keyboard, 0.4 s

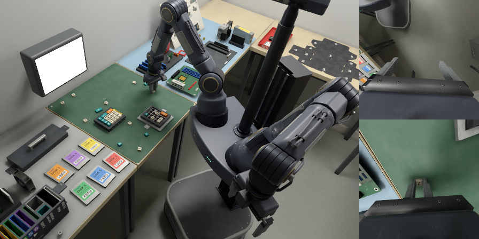R -30 1040 1232, 0 100 1, -73 1 -69, 17. L 255 696 354, 0 100 0, 42 0 -91, 110. Base. Camera 1054, 8 71 70, 99 -11 0

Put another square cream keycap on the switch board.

R> r42 s16 q1 x5
